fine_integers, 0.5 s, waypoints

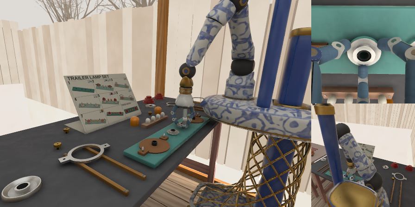R 251 280 42, 1 -1 -100, 51 86 0, 48, tips 0 -30 147, 28 17 146, -28 16 146. Base. Camera -49 994 319, 53 -82 -23, -83 -55 3
25064,28014,4158,8242,30176,-103,4753,0,-3011,14651,2849,1655,14604,-2812,1576,14625,0,0,0

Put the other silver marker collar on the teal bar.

25076,28020,3664,8232,30176,-101,3273,-100,-2112,14352,2246,1353,14501,-1629,696,14143,-1,8,0
